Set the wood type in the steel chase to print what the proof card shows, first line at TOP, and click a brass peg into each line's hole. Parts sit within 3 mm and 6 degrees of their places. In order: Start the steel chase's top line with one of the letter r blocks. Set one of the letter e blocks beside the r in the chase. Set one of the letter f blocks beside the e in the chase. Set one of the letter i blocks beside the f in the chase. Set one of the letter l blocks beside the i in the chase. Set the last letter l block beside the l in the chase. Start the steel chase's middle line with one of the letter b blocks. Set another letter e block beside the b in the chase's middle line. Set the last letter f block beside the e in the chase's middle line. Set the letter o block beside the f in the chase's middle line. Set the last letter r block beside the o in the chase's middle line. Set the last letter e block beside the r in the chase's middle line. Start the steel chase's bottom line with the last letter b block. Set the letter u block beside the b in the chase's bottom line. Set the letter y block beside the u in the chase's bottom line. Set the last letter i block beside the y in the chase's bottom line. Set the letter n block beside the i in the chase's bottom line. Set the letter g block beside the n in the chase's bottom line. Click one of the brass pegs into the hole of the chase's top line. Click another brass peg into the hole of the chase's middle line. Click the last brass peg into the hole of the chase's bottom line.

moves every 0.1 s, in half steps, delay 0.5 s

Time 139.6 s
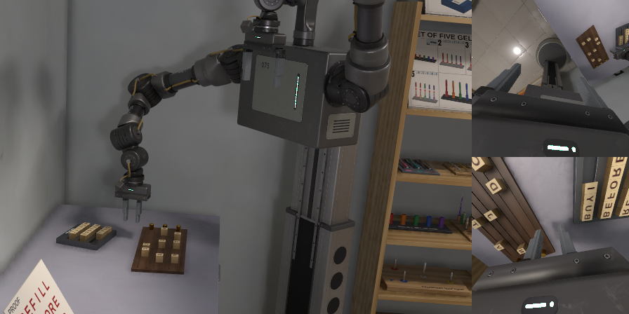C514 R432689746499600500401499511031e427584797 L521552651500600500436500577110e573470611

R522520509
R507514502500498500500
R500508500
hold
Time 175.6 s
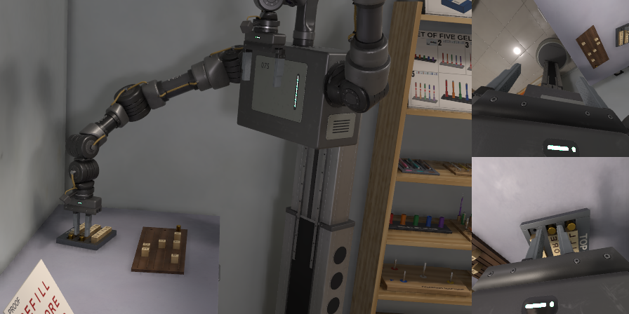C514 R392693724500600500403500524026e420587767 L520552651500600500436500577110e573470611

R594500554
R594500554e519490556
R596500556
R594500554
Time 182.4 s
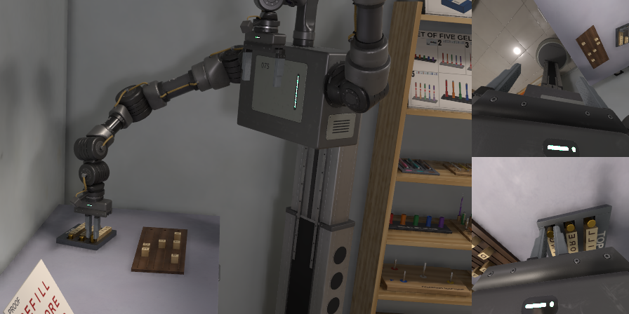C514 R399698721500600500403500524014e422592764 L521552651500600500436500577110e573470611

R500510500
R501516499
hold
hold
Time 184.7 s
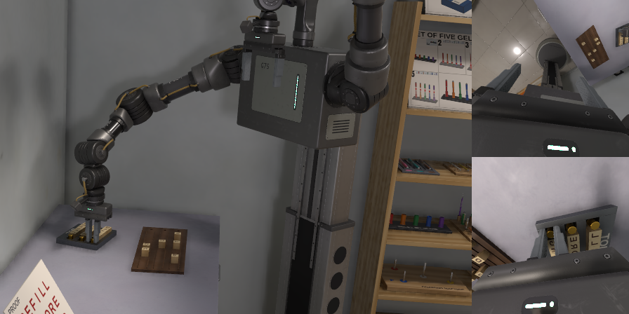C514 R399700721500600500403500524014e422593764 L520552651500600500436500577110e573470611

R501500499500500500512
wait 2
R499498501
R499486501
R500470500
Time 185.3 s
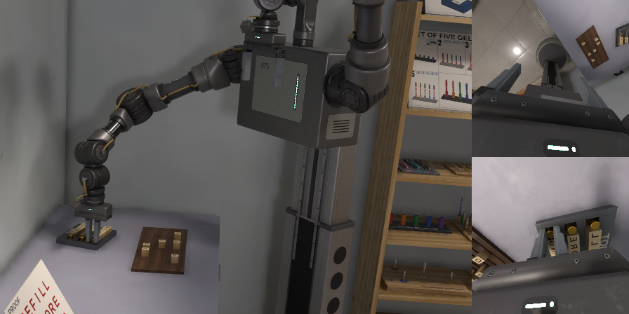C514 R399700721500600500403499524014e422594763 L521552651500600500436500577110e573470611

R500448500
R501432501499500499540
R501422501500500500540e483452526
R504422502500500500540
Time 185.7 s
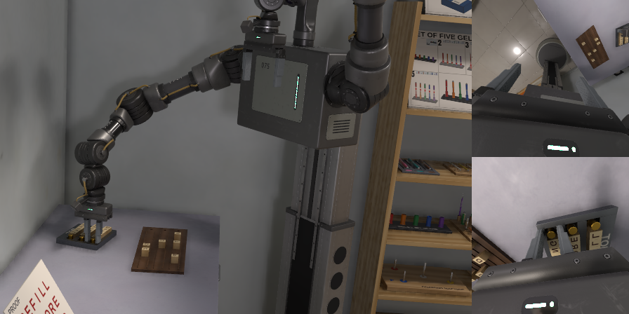C514 R399700720500600500403500524026e422593764 L521552651500600500436500577110e573470611

R507422504500500500540
R511424509501500499540
R516426515501500499540
R519430515499500499538e493456531
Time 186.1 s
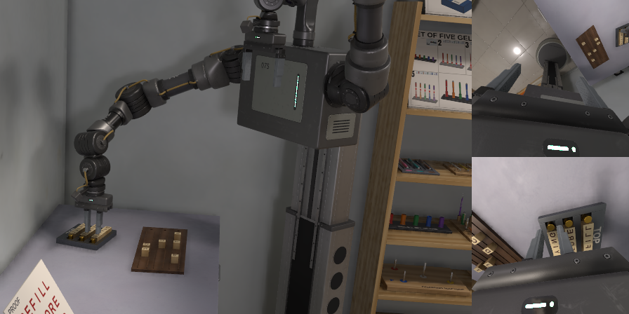C514 R399688721500600500403500524026e419586769 L521552651500600500436500577110e573470611

R519442515e492452524
R515460513501500499500e492458512
R511476509e496474507
R506488503e497484503
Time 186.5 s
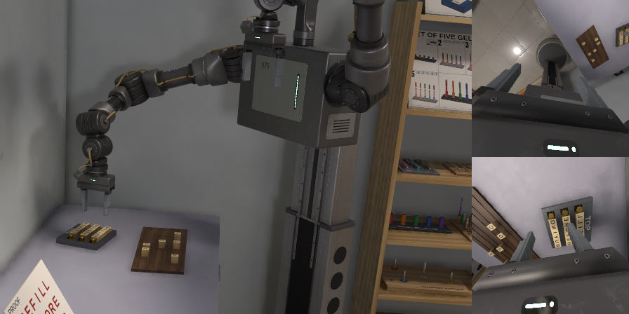C514 R401672722499600500403499524079e417577775 L521552651500600500436500577110e573470611

R501496501e499490501
R501498501
hold
hold
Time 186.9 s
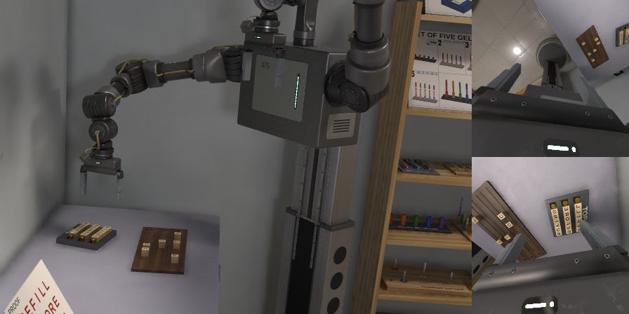C514 R405661725499600500403499524110e416569780 L521552652500600500436500577110e573470611

hold
hold
hold
hold
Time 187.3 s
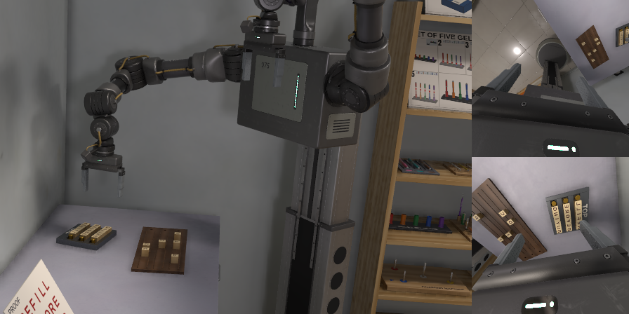C514 R405660725500600500403500524110e416568780 L521552651500600500436500577110e573469611

hold
R500500500
hold
hold
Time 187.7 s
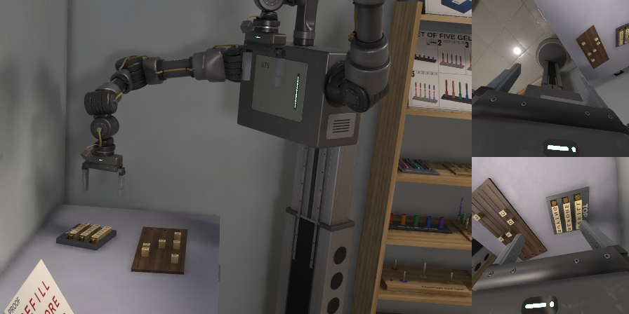C514 R405660725500600500403500524110e416568780 L521552651500600500436500577110e573469611

hold
hold
hold
hold
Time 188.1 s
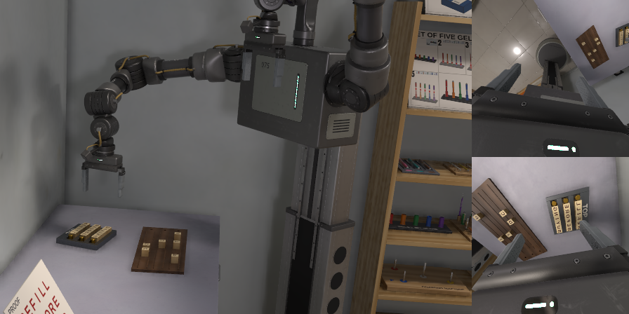C514 R405660725500600500403500524110e416568780 L521552651500600500436500577110e573469611

done
